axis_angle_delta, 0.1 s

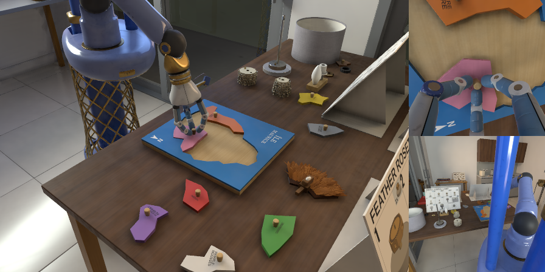R 625 116 44, 19 12 -97, 96 -22 16, 15, tips 0 -16 146, 14 8 146, -13 7 147. Base. Camera 1369 -220 602, -73 36 -58, 45 89 0

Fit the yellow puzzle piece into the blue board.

position: 0.0 0.0 0.0; gripper: 2.2; thumb: 0.0 -0.3 0.0; index: 0.3 0.2 0.0; middle: -0.4 0.2 0.0
